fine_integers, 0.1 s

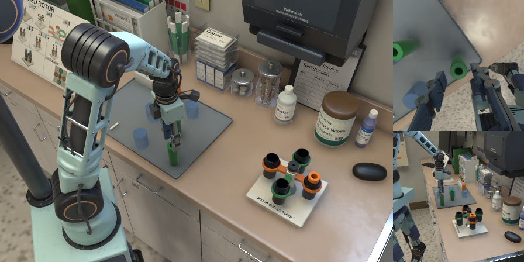R 309 224 127, -1 -1 -100, 18 -98 1, 47. Base. Camera 145 -570 1077, 20 63 -75, 94 -33 -3
30905,22406,12694,31220,2846,-113,4677,0,0,0

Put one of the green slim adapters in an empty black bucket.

30955,22424,11196,31221,2852,-127,4680,-13,-1,1
